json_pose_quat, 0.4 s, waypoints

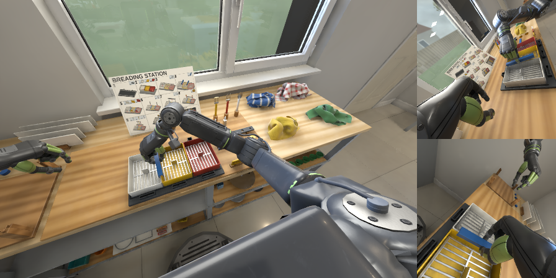R 456 61 894, 0 0 -100, 2 100 0, 5, tips 15 33 124, 17 61 125, 7 45 63, -10 43 56, -22 42 51. L 482 336 979, 14 -22 -97, -56 79 -26, 9, tips 15 -30 125, 16 -64 125, 6 -43 74, -10 -40 66, -21 -39 60. Base. Camera 96 -25 1371, 62 -23 -75, -35 -94 0
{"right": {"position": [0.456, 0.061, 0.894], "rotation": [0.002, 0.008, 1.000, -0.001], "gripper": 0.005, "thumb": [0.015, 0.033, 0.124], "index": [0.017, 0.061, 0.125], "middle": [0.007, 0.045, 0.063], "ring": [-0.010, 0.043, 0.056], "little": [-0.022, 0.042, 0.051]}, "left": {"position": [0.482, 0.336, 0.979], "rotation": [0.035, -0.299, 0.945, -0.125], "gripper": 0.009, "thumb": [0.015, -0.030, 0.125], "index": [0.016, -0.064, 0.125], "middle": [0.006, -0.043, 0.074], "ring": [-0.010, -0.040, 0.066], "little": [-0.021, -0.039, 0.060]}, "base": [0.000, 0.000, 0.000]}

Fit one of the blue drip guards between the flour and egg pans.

{"right": {"position": [0.455, 0.061, 0.892], "rotation": [0.004, 0.021, 1.000, 0.005], "gripper": 0.000, "thumb": [0.017, 0.049, 0.119], "index": [0.019, 0.045, 0.120]}, "left": {"thumb": [0.015, -0.030, 0.124], "middle": [0.007, -0.043, 0.074], "ring": [-0.010, -0.040, 0.065]}}
